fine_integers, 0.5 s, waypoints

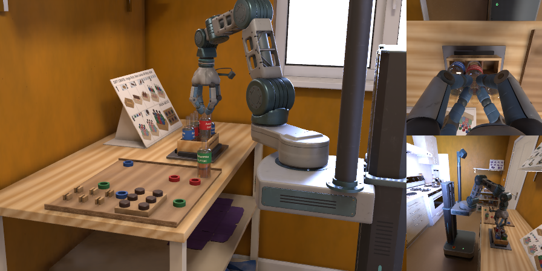R 465 -366 972, 0 0 -100, 69 72 1, 16, tips 0 -17 157, 18 0 157, 0 18 157, -17 0 157. Base. Camera -69 1365 1331, 29 -93 -25, -95 -30 1
46493,-36613,97249,11699,29128,88,1613,0,-1740,15696,1802,0,15679,0,1773,15713,-1719,0,15711,0,0,0

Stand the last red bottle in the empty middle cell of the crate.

46447,-36573,95984,11696,29122,84,125,0,-707,15193,119,0,14790,100,73,14713,-40,0,14822,-6,0,4
